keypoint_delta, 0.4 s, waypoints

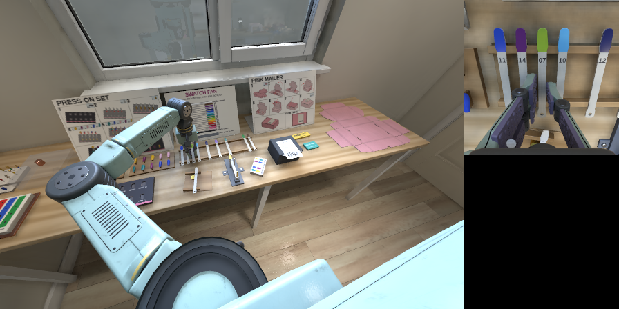R -195 557 517, 0 100 0, 96 0 26, 14. Base. Camera 588, 0 74 67, 100 0 0

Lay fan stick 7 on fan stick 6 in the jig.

R500500500508499502492500498 B500500500
